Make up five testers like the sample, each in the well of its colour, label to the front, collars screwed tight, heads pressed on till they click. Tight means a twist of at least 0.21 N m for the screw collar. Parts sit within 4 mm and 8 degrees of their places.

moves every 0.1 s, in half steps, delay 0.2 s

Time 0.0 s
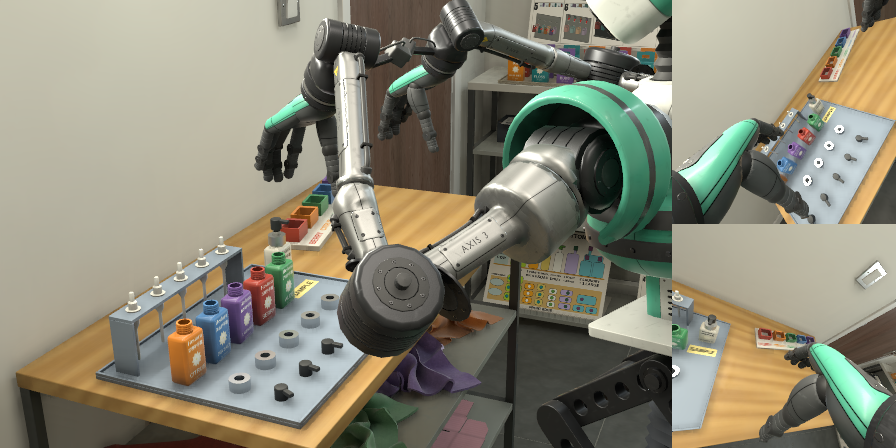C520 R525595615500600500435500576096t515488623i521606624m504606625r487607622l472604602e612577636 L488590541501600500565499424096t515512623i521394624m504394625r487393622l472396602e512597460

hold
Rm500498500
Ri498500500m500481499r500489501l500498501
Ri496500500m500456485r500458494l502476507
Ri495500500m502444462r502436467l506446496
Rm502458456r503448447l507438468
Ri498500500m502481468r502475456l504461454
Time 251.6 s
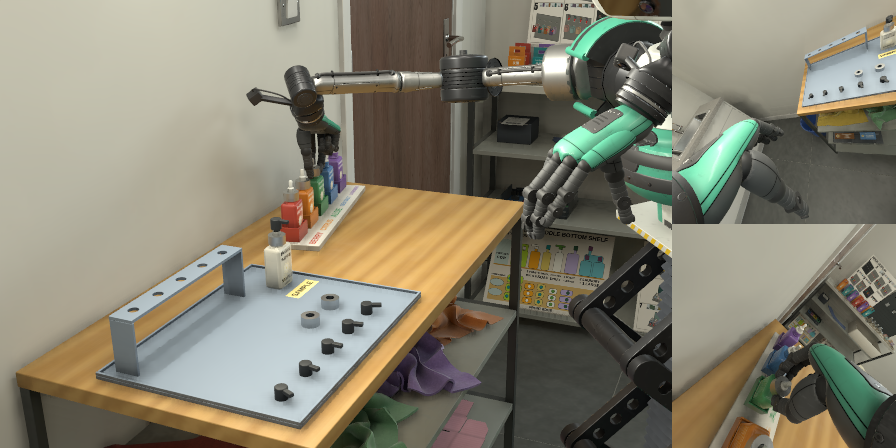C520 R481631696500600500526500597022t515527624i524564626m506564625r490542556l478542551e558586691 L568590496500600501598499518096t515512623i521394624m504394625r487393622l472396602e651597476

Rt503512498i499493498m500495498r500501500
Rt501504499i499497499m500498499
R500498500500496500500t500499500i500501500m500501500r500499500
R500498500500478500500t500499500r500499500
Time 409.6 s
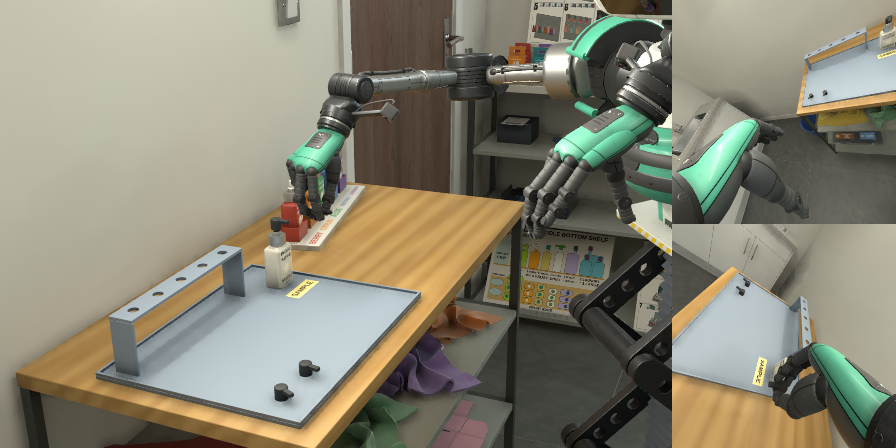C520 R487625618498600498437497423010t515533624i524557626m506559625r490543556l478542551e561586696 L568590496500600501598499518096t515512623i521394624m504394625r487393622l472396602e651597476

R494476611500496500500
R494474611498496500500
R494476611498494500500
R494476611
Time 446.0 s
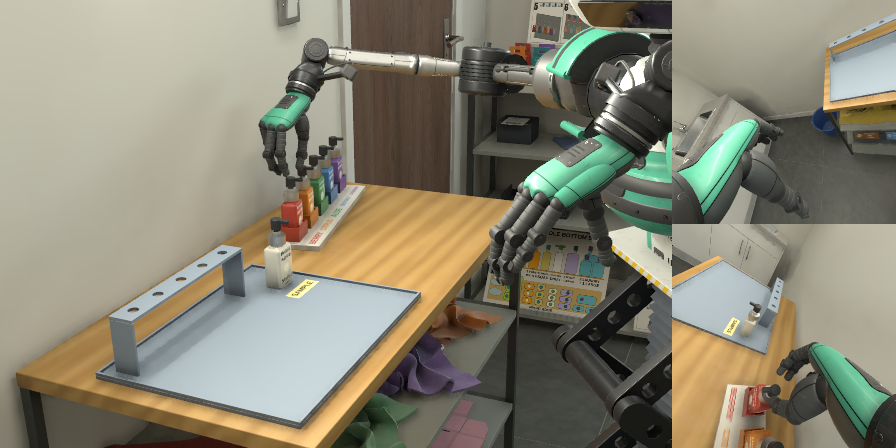C520 R473618659502600493438496422032t515523624i524570625m506571625r490541561l479539556e567581685 L554590465500600501598499518096t515512623i521394624m504394625r487393622l472396602e636597445

R509484496502504500500t500492500i500508500m500508500r500500502l500500502
R518468491502510500500t500487500i500513500m500513500
R531446485502518500500t500483500i500516500m500516500r500501502
R540430481504526501500t500487500i500513500m500513500
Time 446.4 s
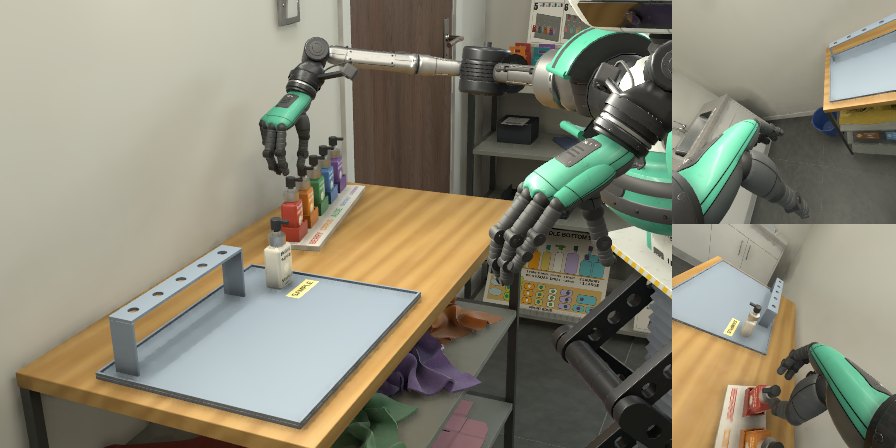C520 R473617658502600493437496422038t515520624i524574626m506574625r490539564l478539559e568581685 L554590465500600501598499518096t515512623i521394624m504394625r487393622l472396602e636597445

R544420480504532501500t500492500
R547422478504534501500
R551430475504534499500
R556442472502534498500
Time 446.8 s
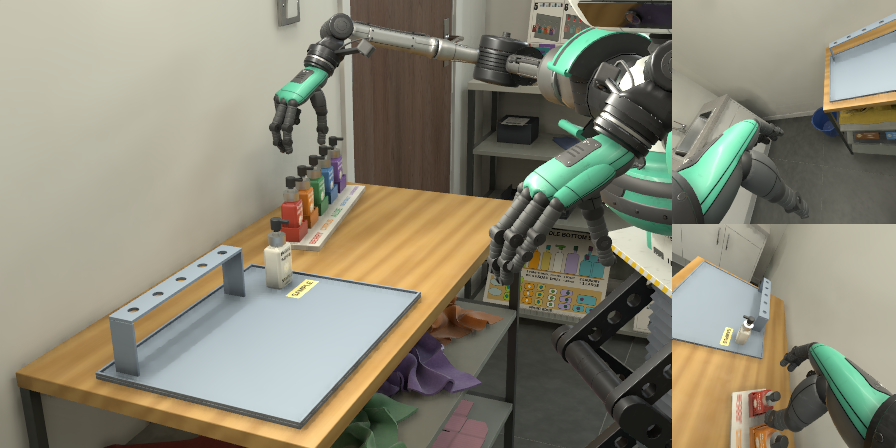C520 R481603655500600496424497435071t515504624i524590626m506590625r490540566l479539560e577577690 L554590465500600501598499518096t515512623i521394624m504394625r487393622l472396602e636597445

R565472467502532498500
R569500466502526498500
R558516474502518498500
R538520483500510498500
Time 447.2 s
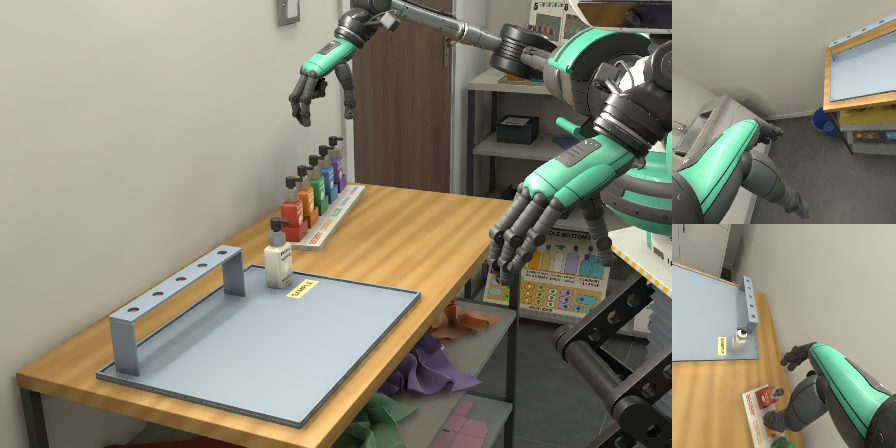C520 R493592649499600499410499456073t515503624i524591626m506591625r490540566l479539560e586573694 L554590465500600501598499518096t515512623i521394624m504394625r487393622l472396602e636597445

R518516489
hold
R500500500
hold
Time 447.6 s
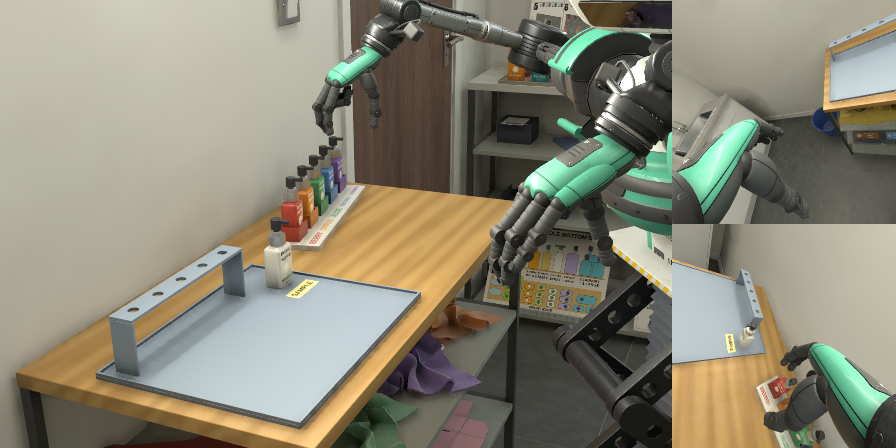C520 R502596645500600500407500464073t515503624i524591626m506591625r490540566l479539560e594572696 L554590465500600501598499518096t515512623i521394624m504394625r487393622l472396602e636597445

hold
hold
hold
hold
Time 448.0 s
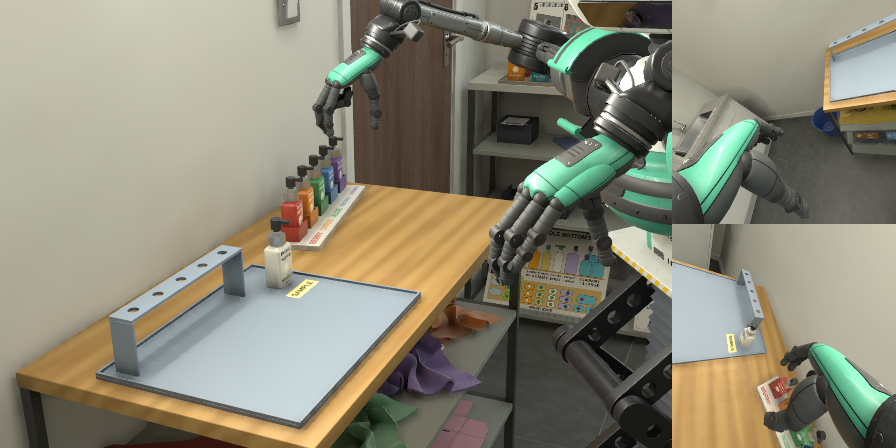C520 R502596645500600500407500464073t515503624i524591626m506591625r490540566l479539560e594572696 L554590465500600501598499518096t515512623i521394624m504394625r487393622l472396602e636597445

hold
hold
hold
hold
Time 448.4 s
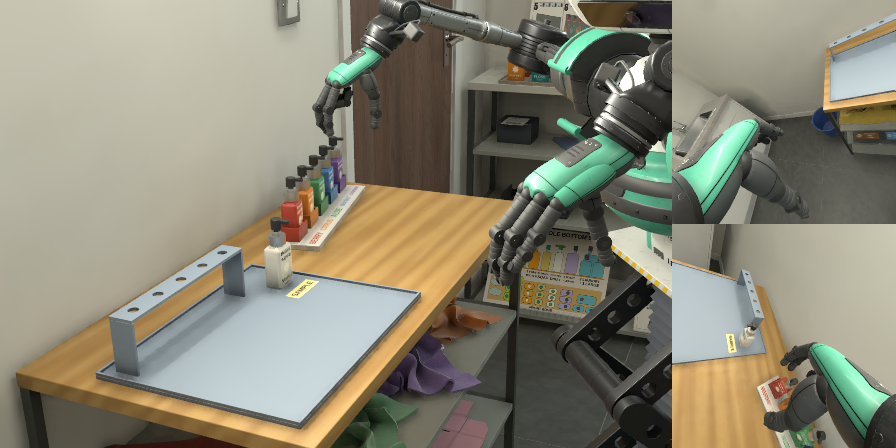C520 R502596645500600500407500464073t515503624i524591626m506591625r490540566l479539560e594572696 L554590465500600501598499518096t515512623i521394624m504394625r487393622l472396602e636597445

hold
hold
hold
hold
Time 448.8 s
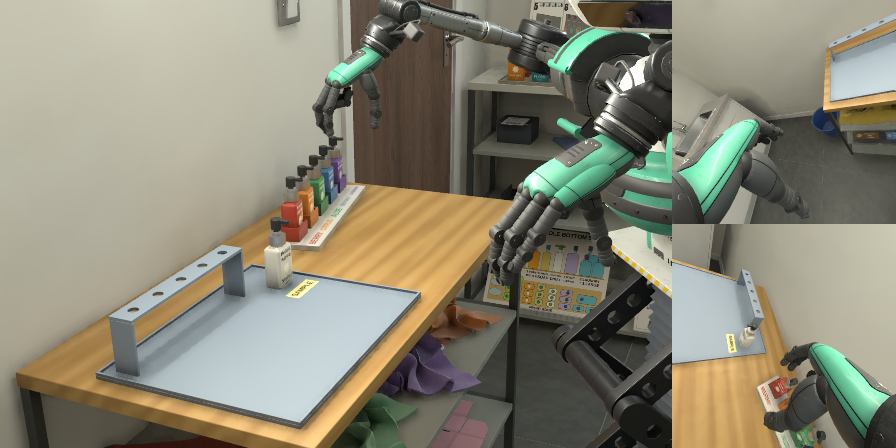C520 R502596645500600500407500464073t515503624i524591626m506591625r490540566l479539560e594572696 L554590465500600501598499518096t515512623i521394624m504394625r487393622l472396602e636597445

done
